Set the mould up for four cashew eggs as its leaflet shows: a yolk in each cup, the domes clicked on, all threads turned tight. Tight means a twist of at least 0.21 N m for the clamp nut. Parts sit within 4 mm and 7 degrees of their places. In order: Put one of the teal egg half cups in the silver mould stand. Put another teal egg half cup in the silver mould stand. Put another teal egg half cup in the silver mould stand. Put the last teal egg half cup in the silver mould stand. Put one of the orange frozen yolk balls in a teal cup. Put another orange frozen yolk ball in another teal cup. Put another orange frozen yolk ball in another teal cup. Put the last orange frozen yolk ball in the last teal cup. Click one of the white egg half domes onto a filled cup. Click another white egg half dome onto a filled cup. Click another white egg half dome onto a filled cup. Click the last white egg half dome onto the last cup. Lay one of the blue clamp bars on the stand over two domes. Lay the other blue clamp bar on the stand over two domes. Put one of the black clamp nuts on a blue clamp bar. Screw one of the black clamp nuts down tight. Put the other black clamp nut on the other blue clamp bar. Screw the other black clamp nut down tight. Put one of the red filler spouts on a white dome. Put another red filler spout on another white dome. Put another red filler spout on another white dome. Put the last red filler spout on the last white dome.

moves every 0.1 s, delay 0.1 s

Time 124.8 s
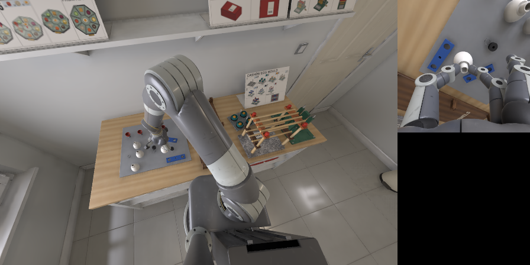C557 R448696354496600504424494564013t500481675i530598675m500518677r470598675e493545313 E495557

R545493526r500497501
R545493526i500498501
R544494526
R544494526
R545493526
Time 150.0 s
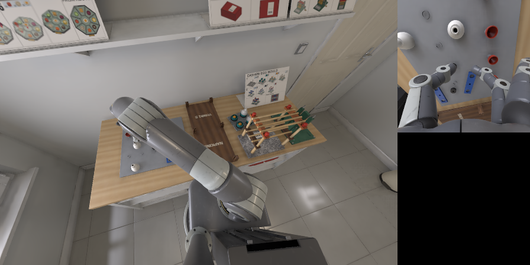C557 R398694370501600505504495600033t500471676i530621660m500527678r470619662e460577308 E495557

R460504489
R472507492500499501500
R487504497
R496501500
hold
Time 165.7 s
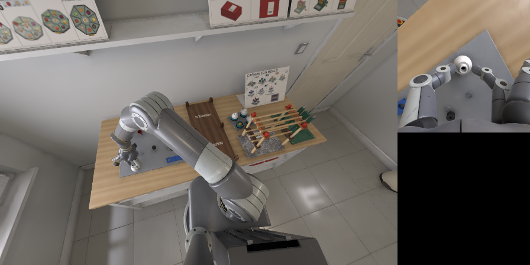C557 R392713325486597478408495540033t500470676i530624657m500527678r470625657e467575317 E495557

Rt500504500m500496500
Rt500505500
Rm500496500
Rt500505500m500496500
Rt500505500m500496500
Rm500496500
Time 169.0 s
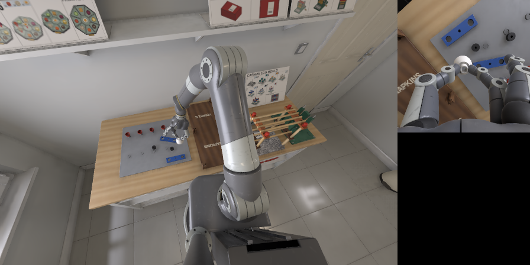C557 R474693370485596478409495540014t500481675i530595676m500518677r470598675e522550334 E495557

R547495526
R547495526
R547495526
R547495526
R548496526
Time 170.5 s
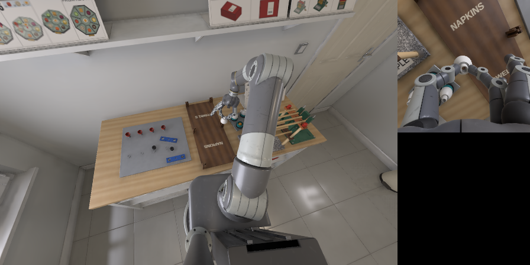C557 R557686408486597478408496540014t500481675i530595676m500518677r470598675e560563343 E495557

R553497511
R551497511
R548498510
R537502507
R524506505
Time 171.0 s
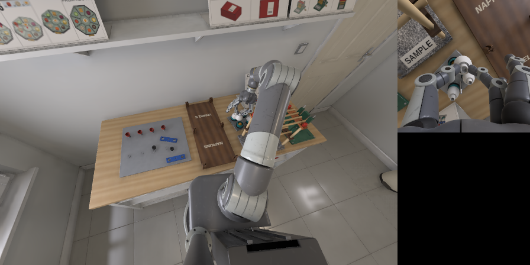C557 R584685414486596478408496540014t500481675i530595676m500518677r470598675e571572346 E495557

R511505503
hold
hold
hold
R500508499501500500500
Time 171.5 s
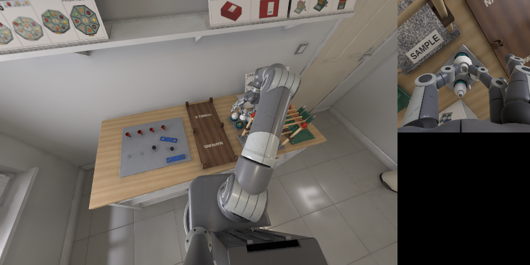C557 R589686415486597478408496540014t500481675i530595676m500518677r470598675e572574346 E495557

R500517499
R500525498501500500500
R500529499502500500500
R499529499
R500525500
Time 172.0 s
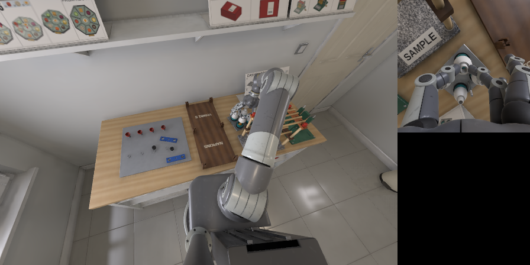C557 R589699414486597480408495540014t500481675i530595676m500518677r470598675e574580348 E495557

R500517501
R500510500
R500507500
R500506500
R500505500
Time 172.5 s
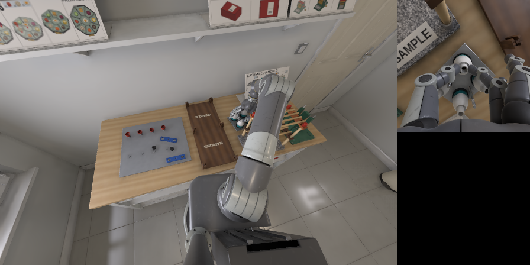C557 R589706415486597480408495540014t500481675i530595676m500518677r470598675e574584350 E495557

R500507499
R500510499
R500511499
R500511499
hold
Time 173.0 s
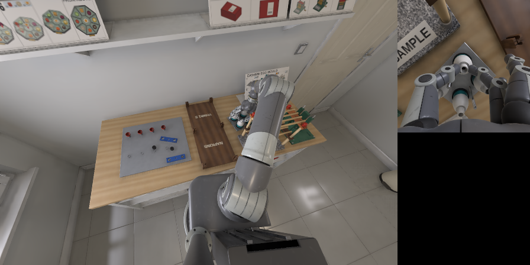C557 R589707416486597481408494540014t500481675i530595676m500519677r470598675e575585351 E495557

hold
hold
hold
hold
R499507499t500508498m500487496r500499500
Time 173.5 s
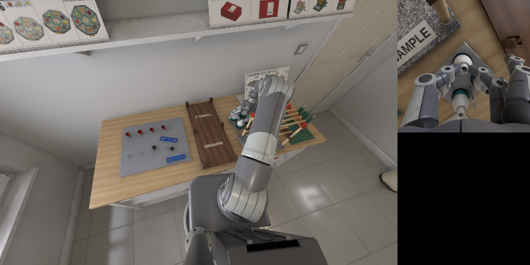C557 R589707416485597481409494540014t500481675i530595676m500519677r470598675e575585351 E495557

R499503499t500501500m500498500r500499500
R499500499t500499500m500501500r500501500
R499497499t500497500m500503500r500501500
R499493499t500496500m500503500
R500489500t500493500i500505497m500506500r500504497
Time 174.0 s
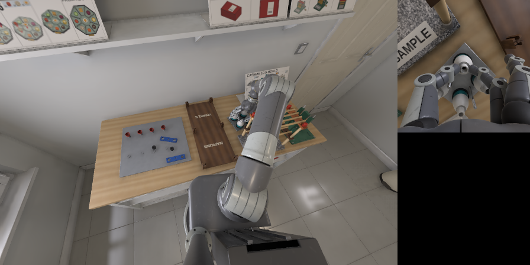C557 R589706414486597480408495540019t500479675i530595676m500521677r470598675e574583349 E495557

R500487500t500493500i500516491r500514491
R500488500i500520488r500516490
R500492500i500518489r500518488
Rt500498500i500512492m500501500r500513490
Ri500509493r500511492
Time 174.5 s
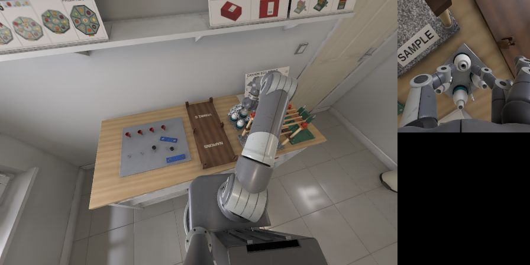C557 R589700415486597481408495540031t500472675i530615664m500526678r470616664e574580348 E495557

Ri500508494
Rt500499501m500501501r500504497
Rt500490504m500510503
Rt500470507m500530506
Rt500451504m500547503
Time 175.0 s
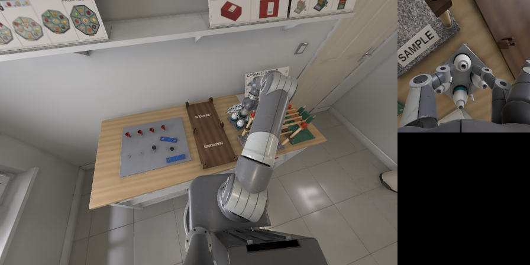C557 R589700414486597480408495540042t500467678i530625657m500532680r470625657e574580348 E495557

Rt500446497m500548498
Rt500462495m500538495
Rm500521495
Rt500489496
hold
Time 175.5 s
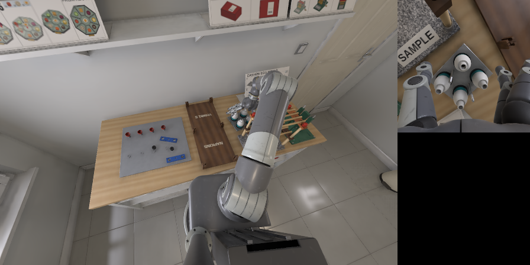C557 R589700414486597480408495540152t500411678i530625657m500589679r470625657e574580348 E495557

R499500500t500501498m500497499
R494499500500501500500t500510499m500488500
R487498499500503500500t500511500m500488500
R477496498501506499500t500511500m500489500
R469494498502508499500t500508500m500489500
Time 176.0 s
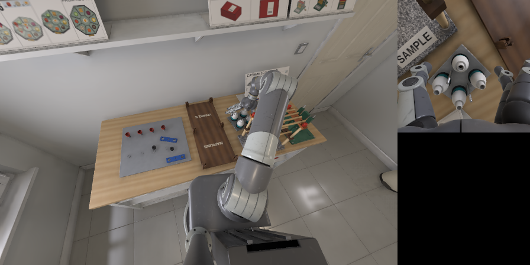C557 R585700414485597481410495543137t500418676i530625657m500578678r470625657e571577348 E495557

R460492497502510499500t500507500m500489500
R456492496501511499500t500506499m500489499e475478496
R453492497501511499500t500506499m500489500
R453491497502511498500t500507499m500488500
R454491496502512498500t500508499m500487500
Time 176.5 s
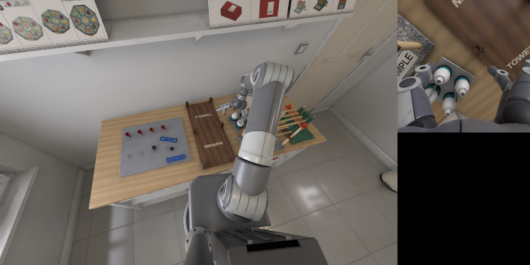C557 R561696413485598487420496560111t500428676i530625657m500562678r470625657e558565345 E495557

R454492496501512499500t500509500m500488500
R453494495501511499500t500509500m500488497
R453495495501511499500t500509500m500488491
R453495494501512499500t500509500m500488487
R453497492501512498500t500510500m500488485
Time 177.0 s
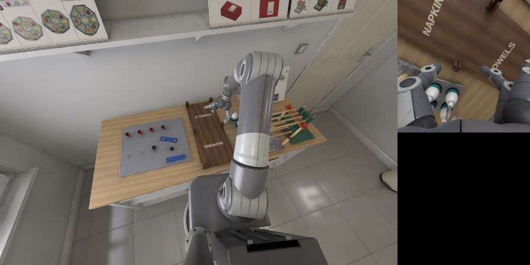C557 R535692410486599493436496577079t500439676i530625657m500542673r470625657e543556342 E495557

R453498491501512498500t500510500m500496492
R453500490501512498500t500510497m500496495
R454501489501511498500t500512490m500497498
R454503488501511498500t500512486
R454504488501512498500t500512484
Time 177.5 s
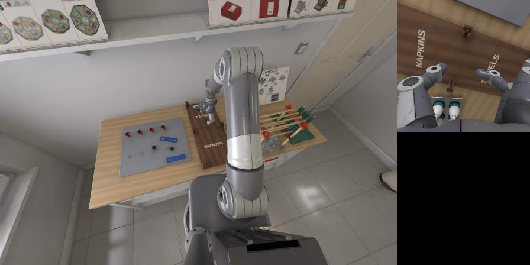C557 R509692405489599498456497590054t500455671i530625657m500533660r470625657e526553338 E495557

R454505487500512498500t500508494m500497499
R455507485500511498500t500501503i500497502m500493498r500497503
R456509484501511498500t500497503i500500499m500501500r500500499
R457510484501511498500t500500497i500501499m500502501r500501499
R457510483500511498500t500502495r500502498
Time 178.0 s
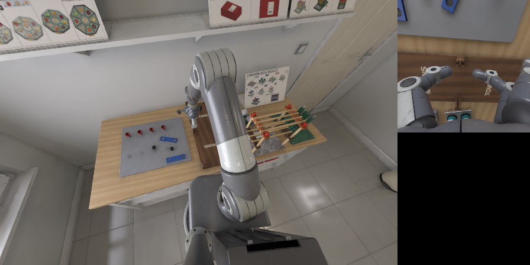C557 R484696397493600501478497597043t500463663i530622658m500529659r470623659e507554333 E495557

R457511482500511498500t500500499m500499500r500501499
R458512482500511498500t500502500i500495504m500493497r500495504
R457512482500512498500t500499500i500499500m500499500r500500501
R457512483500512498500t500504497i500496503m500495498r500497503
R458512483500511498500t500502498i500503498m500505501r500503498
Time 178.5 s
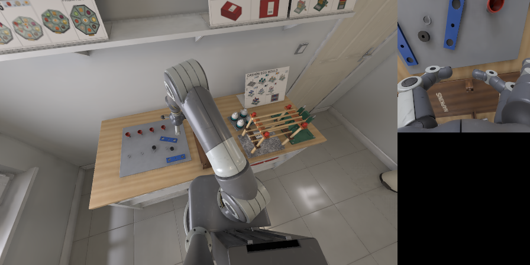C557 R460702388497600502501499600039t500465659i530622659m500527659r470623659e487560326 E495557

R460512483500510498500m500504501e467516483
R469512486500508499500e473515486
R479512491500505499500e482513493
R491508496
hold
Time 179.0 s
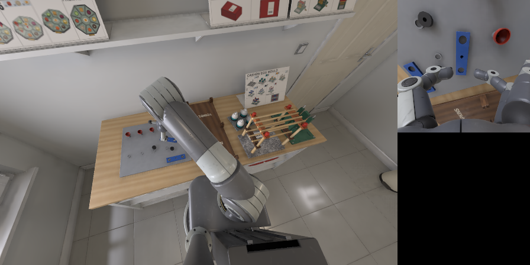C557 R443709381501600501516499599041t500466658i530625657m500531660r470625657e475568321 E495557

R500499500
hold
hold
hold
R501507500
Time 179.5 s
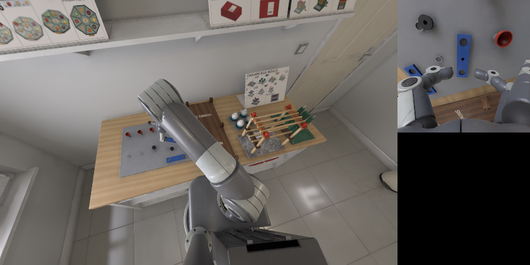C557 R443709381501600501516499599041t500466658i530625657m500531660r470625657e475568321 E495557

R500515500
R500521500500501500500
R500524500
R501524500
R500522500
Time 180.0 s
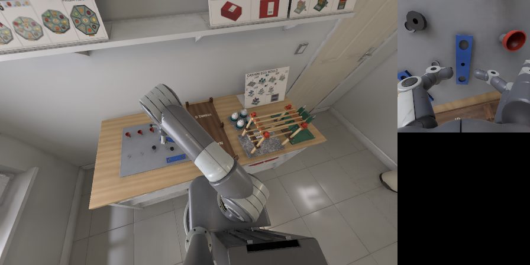C557 R443720381501600501517499599041t500466658i530625657m500531660r470625657e473576324 E495557

R500518500
R500513500
R500506500
hold
hold
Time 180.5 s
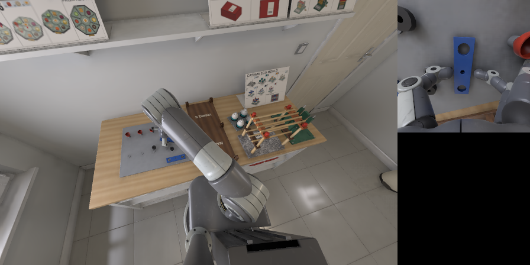C557 R443726381501600501517499599041t500467658i530625657m500531660r470625657e472580326 E495557

R500501500t500506500m500495500
R500502500
hold
R501503500t500499500m500495500
Rm500495500
Rt500504498i500498501m500490496r500498502
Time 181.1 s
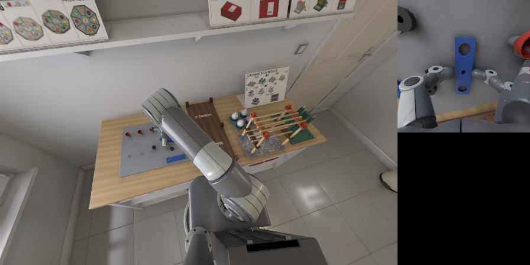C557 R443727381500600501517499599032t500470657i530625657m500526660r470625657e472580326 E495557

Rt500512496i500495504m500482491r500495505
Rt500518492i500492507m500475485r500491508
R501503500t500517493i500492506m500476487r500491507
Rt500519492i500492506m500475487r500492506
Ri500491506m500474487r500492506
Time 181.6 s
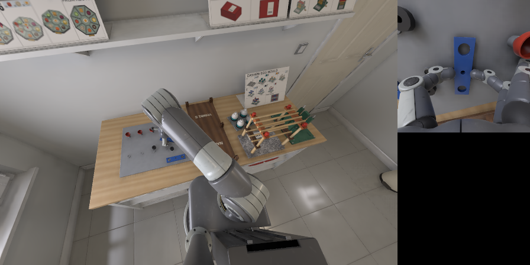C557 R443727381500600502517498599028t500472657i530617663m500523659r470617663e471580326 E495557

Rm500474486r500492506
Ri500492506r500492506
hold
Ri500492505m500473485r500492506
hold
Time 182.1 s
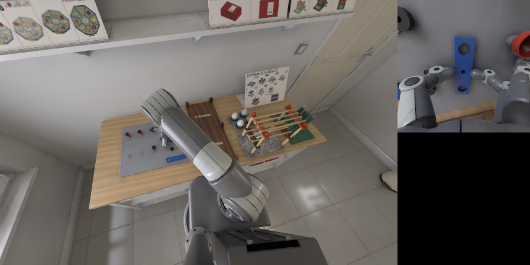C557 R443726381501600503517497599028t500472657i530614666m500524659r470615666e471580325 E495557

hold
R500501499499500500500t500515493i500492505m500476488r500494504
R500501498498500500500t500514494i500492505m500478489
R500500497t500513494i500492505m500480490
R500498497t500512494i500492505m500481490r500495503
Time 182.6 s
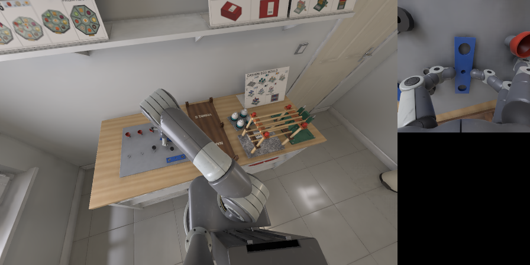C557 R443726381501600504517496599028t500472658i530610668m500524660r470611668e471579325 E495557

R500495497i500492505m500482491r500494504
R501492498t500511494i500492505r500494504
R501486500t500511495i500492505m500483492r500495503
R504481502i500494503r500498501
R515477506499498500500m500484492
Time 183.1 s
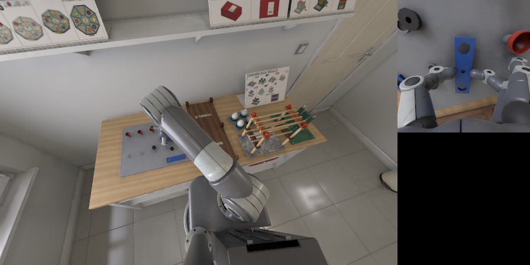C557 R444720381501600502517498599028t500472658i530600675m500524660r470604673e473574324 E495557

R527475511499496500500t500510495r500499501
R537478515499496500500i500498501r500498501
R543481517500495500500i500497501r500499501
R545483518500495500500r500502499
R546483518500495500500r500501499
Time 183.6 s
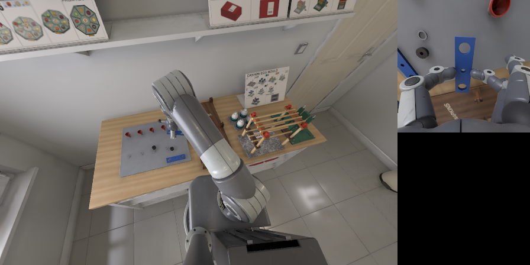C557 R464708389500600502508498600028t500473658i530595676m500524660r470604673e487563328 E495557

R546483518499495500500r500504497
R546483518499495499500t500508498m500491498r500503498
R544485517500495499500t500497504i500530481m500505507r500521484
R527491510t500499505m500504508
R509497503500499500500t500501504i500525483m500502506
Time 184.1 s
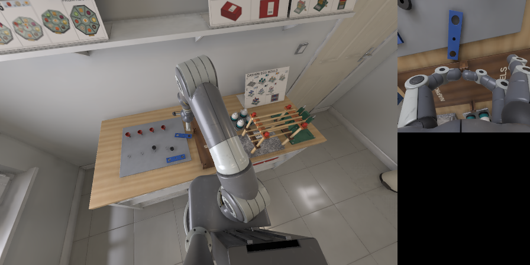C557 R486700397500600502499498600006t500481656i530616664m500511658r470619662e501557333 E495557

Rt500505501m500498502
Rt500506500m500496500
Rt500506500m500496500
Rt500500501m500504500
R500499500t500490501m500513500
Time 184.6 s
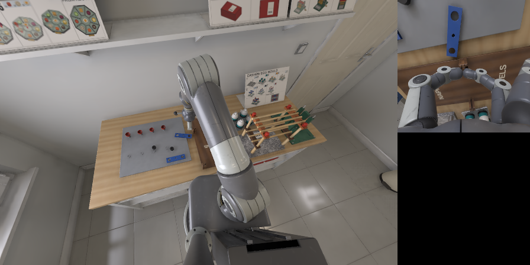C557 R486700397500600502499498600000t500487658i530624657m500508660r470625657e502557333 E495557

Rt500481500m500522500
R500493500500499500500t500481500m500520500
R500485499500497500500m500513500
R498484498500489500500
R496489498500480500500
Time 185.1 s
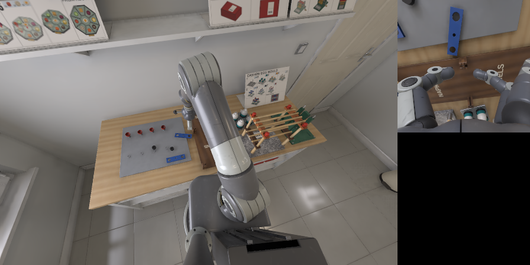C557 R486695397500600502491498600040t500467658i530624657m500531660r470625657e503553331 E495557

R496496498500473500500
R495499497500470500500
R495501497500469500500
R495503497500469500500
R494505497499469500500
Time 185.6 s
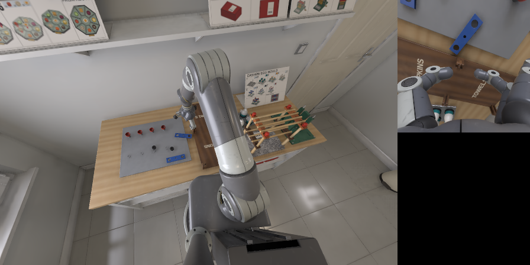C557 R483695396499600502438498578042t500466658i530625657m500532660r470625657e509552332 E495557

R494506497500469500500
R495506497500469500500
R495506496500469500500
R495506497500469500500
R495506497500469500500
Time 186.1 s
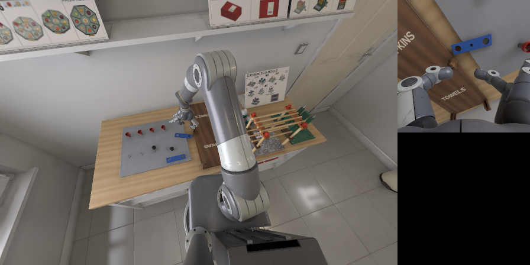C557 R480698394498600501404498528042t500466658i530625657m500532660r470625657e513555336 E495557

R495505497500469500500
R495505496500469500500
R494506496500469500500
R494506497500469500500
R494506497500469501500
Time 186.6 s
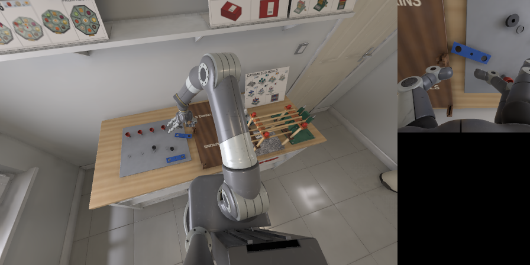C557 R477701392499600500406498467042t500466658i530625657m500532660r470625657e517558340 E495557

R495506497500469500500
R495506496500469500500
R495506497500469500500
R495506497500469500500
R494506497499469500500
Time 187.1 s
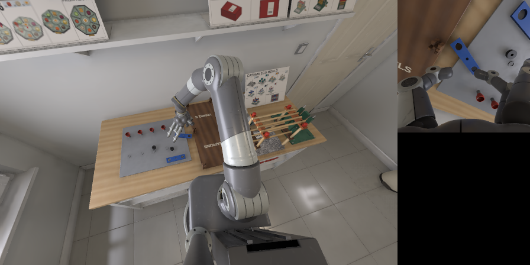C557 R474705390499600499442498419042t500466658i530625657m500532660r470625657e521562344 E495557

R494505497500470500500
R495506497500471500500
R496508497500476500500
R497509499500483501500
R498507499500491501500
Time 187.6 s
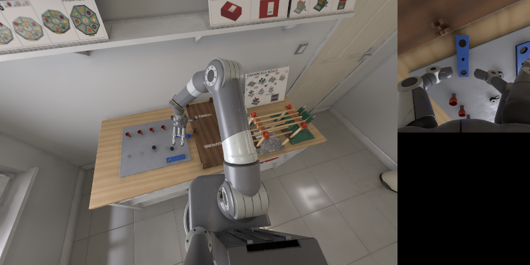C557 R471709389500600498488498401042t500466658i530625657m500532660r470625657e522566347 E495557

R500503499500497500500
hold
hold
R500507500
R500515500
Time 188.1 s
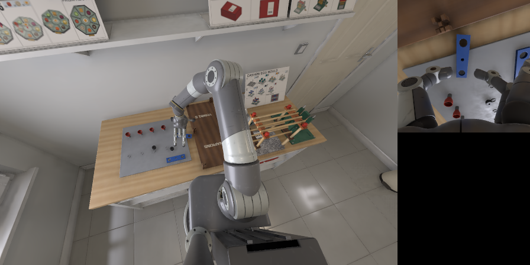C557 R471711388500600498491498400042t500466658i530625657m500532660r470625657e522568348 E495557

R500521500
R500523501
R500523500
R500522500
R500519500
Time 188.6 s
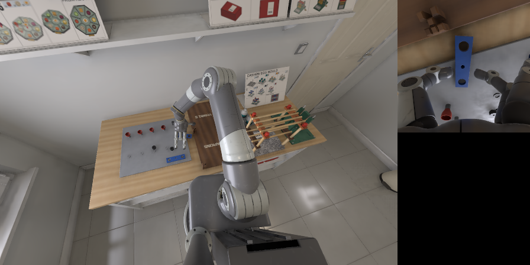C557 R471723388500600497490497400042t500466658i530625657m500532660r470625657e519576352 E495557

R500513500
R500507500
hold
hold
Rt500506500m500496500
Rm500495500
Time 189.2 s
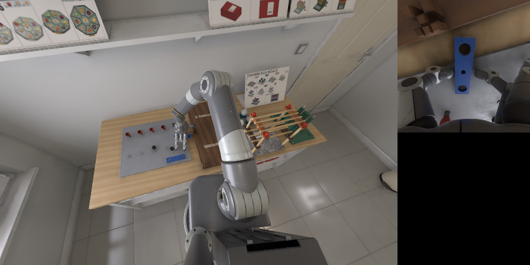C557 R471726389500600498491498400042t500466658i530625657m500532660r470625657e518579353 E495557

hold
Rt500504500m500495500
R500502498t500500501m500495500
Rt500500499m500496498r500499501
Rt500507496i500497503m500485493r500494505
R500503499t500515493i500493506m500477487r500493506
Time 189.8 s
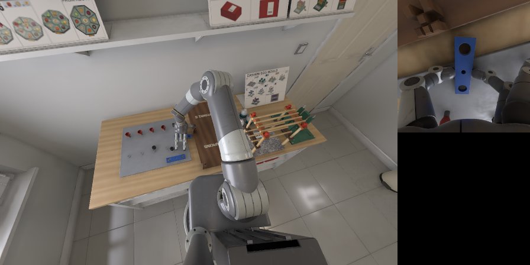C557 R471727389500600498491498400031t500470657i530624657m500525660r470624657e518579353 E495557

Rt500517492i500491508m500475486r500493506
Rt500516494i500492507m500476489r500492506
Rt500517493i500492506m500476488r500492506
R501503499i500492506m500475487r500492506
R501504499500501500500t500518492i500492506m500474486r500492505
